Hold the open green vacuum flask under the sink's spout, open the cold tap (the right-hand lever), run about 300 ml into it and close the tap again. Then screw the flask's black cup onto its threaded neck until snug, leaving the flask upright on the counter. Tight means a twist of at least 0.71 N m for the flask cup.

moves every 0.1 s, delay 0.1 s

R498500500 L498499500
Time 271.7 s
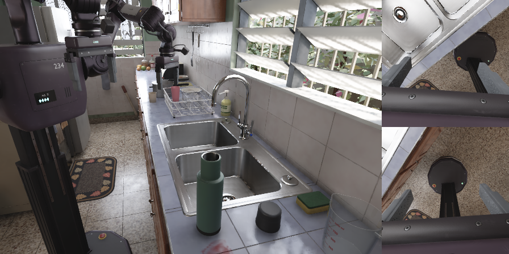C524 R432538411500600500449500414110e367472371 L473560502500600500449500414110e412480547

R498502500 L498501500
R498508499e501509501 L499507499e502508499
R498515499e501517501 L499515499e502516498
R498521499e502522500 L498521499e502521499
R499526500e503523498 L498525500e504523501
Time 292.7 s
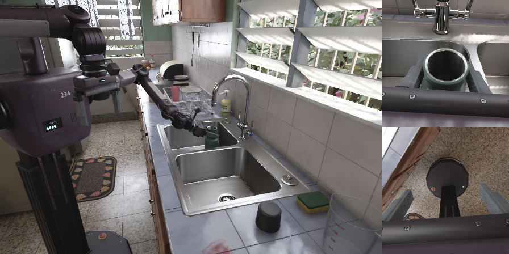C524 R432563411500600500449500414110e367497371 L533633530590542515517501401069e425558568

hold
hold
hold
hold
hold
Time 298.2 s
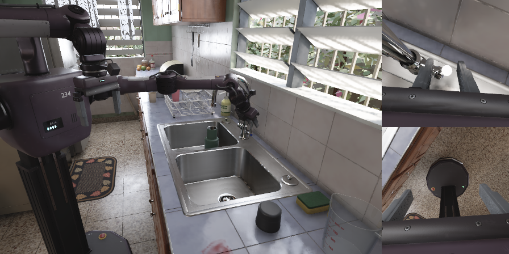C524 R432563411500600500449500414110e367497371 L580616524552578534556500417038e470557508

hold
L496499500500500500462
hold
hold
hold
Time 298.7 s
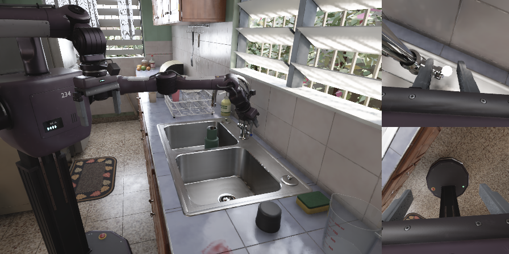C524 R432563411500600500449500414110e367497371 L580616524551579534556500417038e470557508

hold
hold
hold
hold
hold
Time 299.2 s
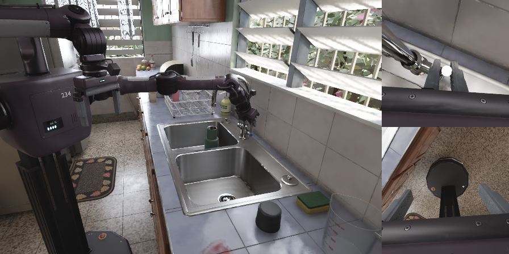C524 R432563411500600500449500414110e367497371 L580616525551578536555502417015e470557507

hold
L498496499498500495500
L495498499498500491500
L493499499498500490500
L493498499498500489500
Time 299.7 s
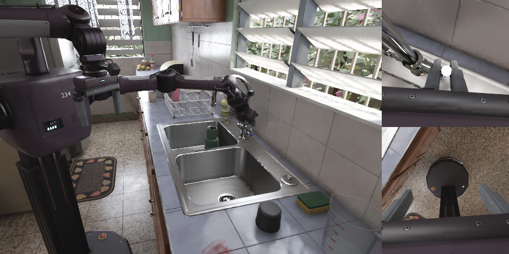C524 R432563411500600500449500414110e367497371 L579616524555574539555502417014e469557515

L492499498498500486500
L491499498499500483500
L490499498499501482500
L491500498499501482500
L491500498499501482500
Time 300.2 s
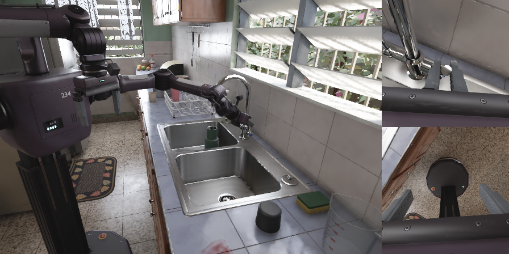C524 R432563411500600500449500414110e367497371 L575616523573554543554493416014e462558534

L491501498499501483500e492502515
L492501498499501483500
L492502498500501483500
L492503498500502482500
L492503498500502484500e498507501
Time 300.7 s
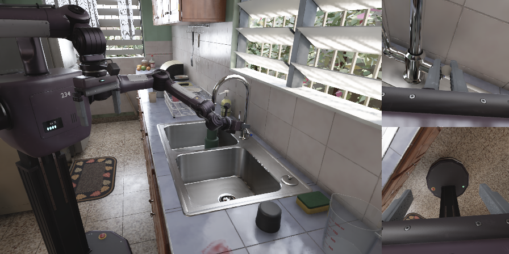C524 R432563411500600500449500414110e367497371 L571618522585526546551484415015e458560540

L495501499498502491500
L497500500
hold
hold
hold
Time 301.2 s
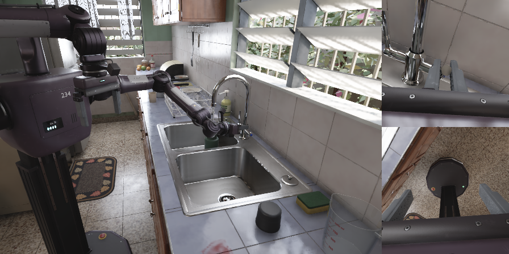C524 R432563411500600500449500414110e367497371 L570618522587515547549481415015e458562540

hold
hold
hold
hold
hold
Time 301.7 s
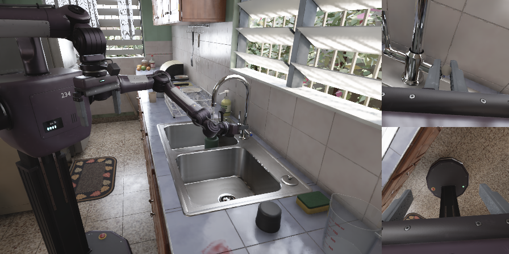C524 R432563411500600500449500414110e367497371 L570618522587515547549481415015e458562540

hold
hold
hold
hold
hold
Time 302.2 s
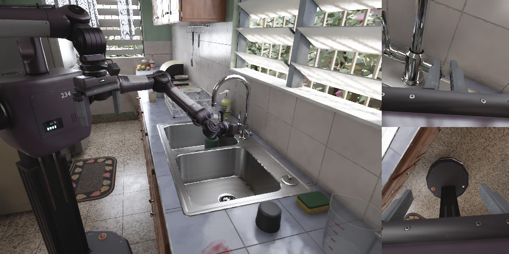C524 R432563411500600500449500414110e367497371 L570618522587515547549481415015e458562540

hold
hold
hold
hold
hold
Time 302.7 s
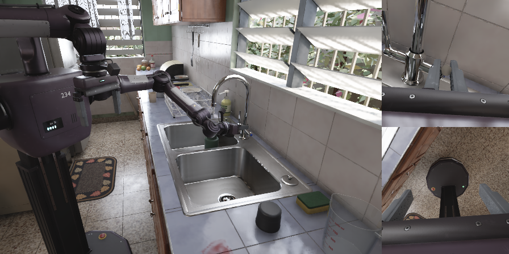C524 R432563411500600500449500414110e367497371 L570618522587515547549481415015e458562540

hold
hold
hold
hold
hold
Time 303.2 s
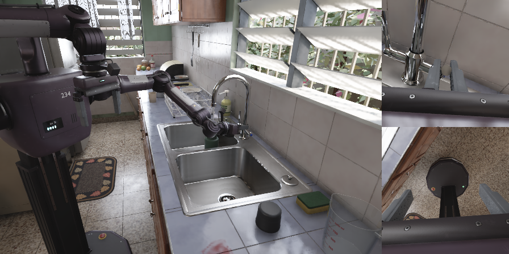C524 R432563411500600500449500414110e367497371 L570618522587515547549481415015e458562540

hold
hold
hold
hold
hold
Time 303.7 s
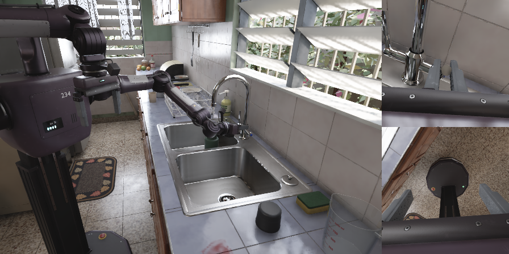C524 R432563411500600500449500414110e367497371 L570618522587515547549481415015e458562540

hold
hold
hold
hold
hold
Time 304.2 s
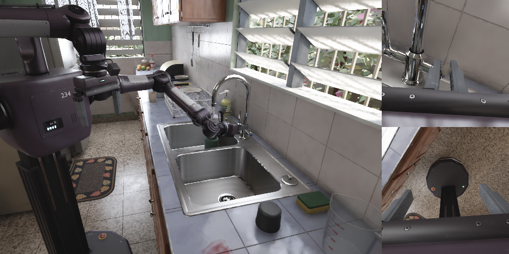C524 R432563411500600500449500414110e367497371 L570618522587515547549481415015e458562540

hold
hold
hold
hold
hold
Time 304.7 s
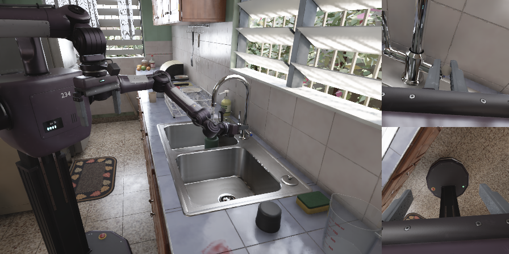C524 R432563411500600500449500414110e367497371 L570618522587515547549481415015e458562540

hold
hold
hold
hold
hold
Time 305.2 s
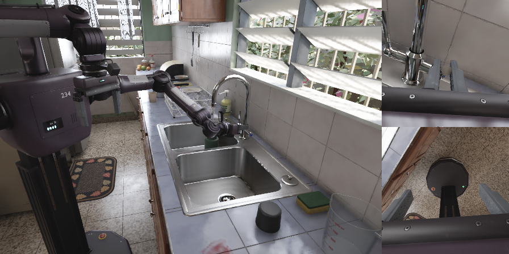C524 R432563411500600500449500414110e367497371 L570618522587515547549481415014e458562540

hold
hold
hold
hold
hold
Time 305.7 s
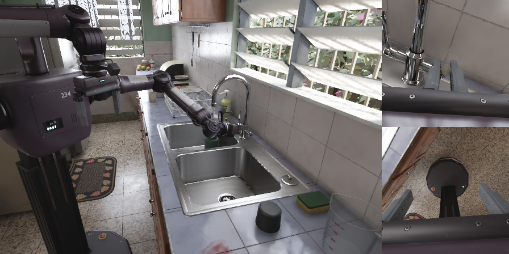C524 R432563411500600500449500414110e367497371 L570618522587515547549481415014e458562540

hold
hold
hold
hold
hold
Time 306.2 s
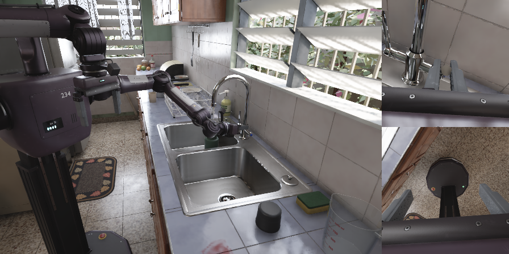C524 R432563411500600500449500414110e367497371 L570618522587515547549481415014e458562540

hold
hold
hold
hold
hold
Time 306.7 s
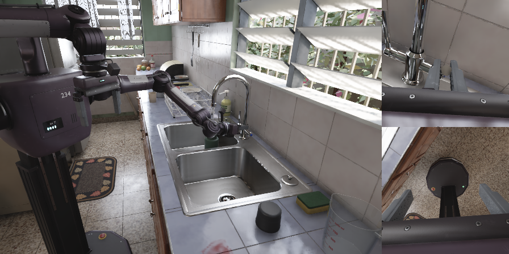C524 R432563411500600500449500414110e367497371 L570619522587515547549481415014e458562540

hold
L499499500
hold
hold
hold
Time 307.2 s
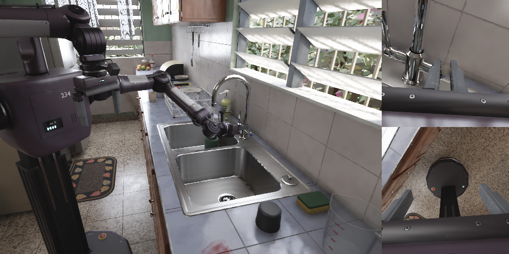C524 R432563411500600500449500414110e367497371 L570619522587515547549481415014e458562540

hold
hold
hold
hold
hold
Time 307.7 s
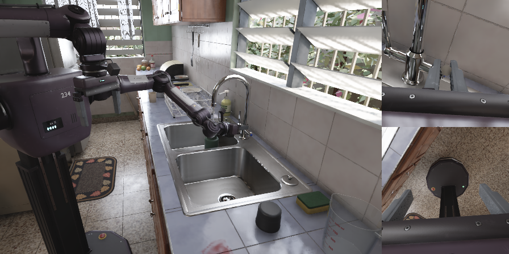C524 R432563411500600500449500414110e367497371 L570619522587515547549481415014e458562540

hold
L502497501494503505500
L505495501492503512500
L508494502491502514500
L509493502492502514500
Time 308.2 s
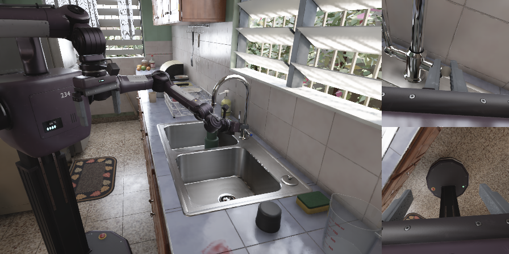C524 R432563411500600500449500414110e367497371 L571618522584529546552485416014e457562541

L509494502492502513500
L510494503492502513500
L511494503492502513500
L511495503492502512500
L511496503492502511500
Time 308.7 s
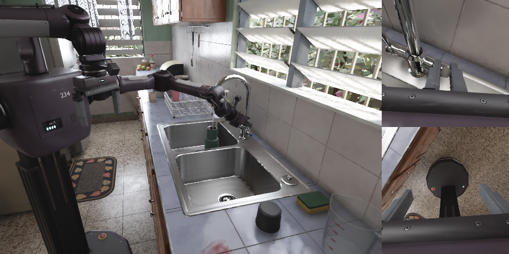C524 R432563411500600500449500414110e367497371 L575617523569558543556495417013e461561535

L511497503492501511500
L510497503493501509500
L510497503493501506500
L510497503494500505500
L512494501494501502500e507501458
